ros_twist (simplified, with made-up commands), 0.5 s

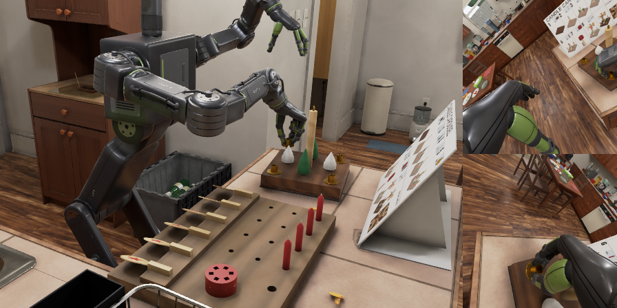R 441 106 88, 0 1 -100, 65 76 0, 11, tips 15 32 124, 24 57 125, 6 59 125, -10 43 56, -22 42 51. L 340 340 321, 0 0 -100, -100 0 0, 96, tips 15 12 123, 21 -106 124, 4 -106 125, -13 -107 122, -28 -104 102. Base. Camera 813 -1186 563, -37 85 -37, 91 41 3

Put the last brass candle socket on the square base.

right_twist: {linear: {x: 0.001, y: 0.000, z: -0.018}, angular: {x: 0.00, y: 0.00, z: 0.00}}
right_gripper: {position: 0.000}
right_thumb: {thumb_x: 0.000, thumb_y: 0.000, thumb_z: 0.000}
right_index: {index_x: 0.000, index_y: 0.000, index_z: 0.000}
right_middle: {middle_x: 0.000, middle_y: 0.000, middle_z: 0.000}
right_ring: {ring_x: 0.000, ring_y: 0.000, ring_z: 0.000}
right_little: {little_x: 0.000, little_y: 0.000, little_z: 0.000}
left_twist: {linear: {x: 0.000, y: 0.000, z: 0.000}, angular: {x: 0.00, y: 0.00, z: 0.00}}
left_gripper: {position: 0.096}
left_thumb: {thumb_x: 0.000, thumb_y: 0.000, thumb_z: 0.000}
left_index: {index_x: 0.000, index_y: 0.000, index_z: 0.000}
left_middle: {middle_x: 0.000, middle_y: 0.000, middle_z: 0.000}
left_ring: {ring_x: 0.000, ring_y: 0.000, ring_z: 0.000}
left_little: {little_x: 0.000, little_y: 0.000, little_z: 0.000}
cmd_vel: {linear: {x: 0.000, y: 0.000}, angular: {z: 0.000}}
